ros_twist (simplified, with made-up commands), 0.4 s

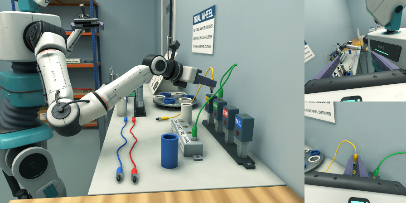R 499 -579 171, 93 -19 -30, -20 -98 0, 13. L 349 46 395, -41 -88 -22, -90 43 -5, 128. Camera -242 -1059 306, 66 71 -23, 73 -68 0

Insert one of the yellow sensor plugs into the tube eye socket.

right_twist: {linear: {x: 0.001, y: 0.000, z: -0.038}, angular: {x: 0.00, y: -0.02, z: 0.00}}
right_gripper: {position: 0.000}
left_twist: {linear: {x: 0.000, y: 0.000, z: 0.000}, angular: {x: 0.00, y: 0.00, z: 0.00}}
left_gripper: {position: 0.128}
